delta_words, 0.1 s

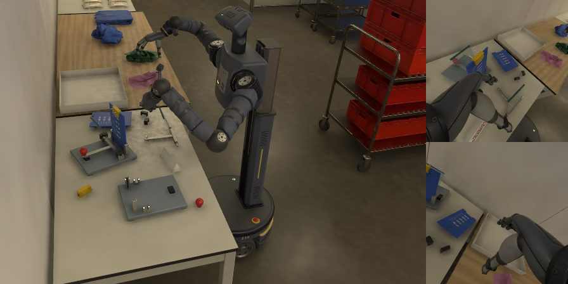R -300 864 2078, -24 97 -7, -92 -26 -28, 96, tips 15 -12 123, 21 106 124, 4 106 125, -13 107 122, -28 104 102. L -202 908 1623, 33 71 63, 94 -29 -16, 96, tips 15 12 123, 24 -105 124, 6 -106 125, -10 -40 66, -22 -39 60. Base. Camera 1986, 3 56 83, 100 -5 0

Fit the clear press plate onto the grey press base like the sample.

R right 0 tipaway 0 L left 6 up 2 away 51 tipnear 2 cw 4 tipright 4t500500500i500500500m500500500r500500501l500500500 B500500500
